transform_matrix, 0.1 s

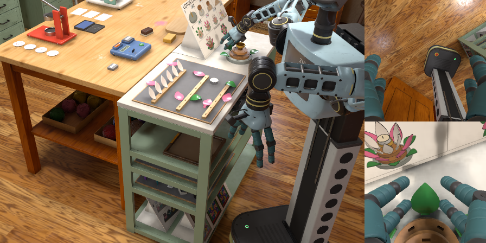R 65 -787 915, 27 -53 -80, -88 -48 2, 40, tips 19 -28 132, 19 28 131, -19 28 131, -19 -28 131. L 430 348 1190, 0 0 -100, 24 -97 0, 112, tips 19 66 131, 19 -66 131, -19 -66 131, -19 66 131. Base. Camera 855 1163 1918, -22 -78 -59, -97 25 3
right matrix: 0.394 -0.878 0.273 0.065 -0.702 -0.479 -0.527 -0.787 0.593 0.016 -0.805 0.915; gripper: 0.040; thumb: 0.019 -0.028 0.132; index: 0.019 0.028 0.131; middle: -0.019 0.028 0.131; ring: -0.019 -0.028 0.131
left matrix: 0.970 0.244 0.000 0.430 0.244 -0.970 -0.003 0.348 -0.001 0.003 -1.000 1.190; gripper: 0.112; thumb: 0.019 0.066 0.131; index: 0.019 -0.066 0.131; middle: -0.019 -0.066 0.131; ring: -0.019 0.066 0.131
base: 0.000 0.000 0.000

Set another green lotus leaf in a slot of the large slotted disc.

right matrix: 0.395 -0.878 0.272 0.064 -0.702 -0.479 -0.527 -0.787 0.593 0.017 -0.805 0.915; middle: -0.019 0.022 0.130; ring: -0.019 -0.023 0.130
left matrix: 0.970 0.244 -0.001 0.430 0.244 -0.970 -0.003 0.348 -0.002 0.003 -1.000 1.190
